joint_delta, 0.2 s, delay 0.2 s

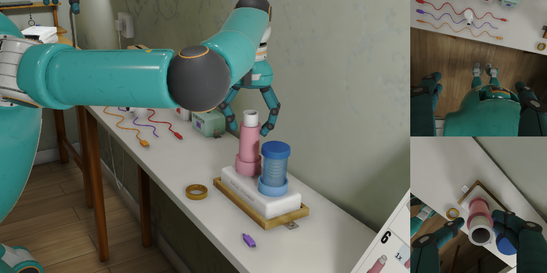R joints 86 89 -46 104 -83 98 -90, 488 -367 159, 0 -2 -100, 62 -78 2, 50, tips 0 -34 145, 12 32 146, -12 33 147. L joints 147 64 -62 119 -43 103 8, 290 91 368, 1 0 -100, 0 -100 0, 126, tips 0 75 145, 12 -74 147, -12 -74 147. Torso joints 381. Camera -170 -1062 572, 56 72 -42, 79 -61 1

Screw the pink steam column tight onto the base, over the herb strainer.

R498500502499503498492491t500504501i500496500m500496500
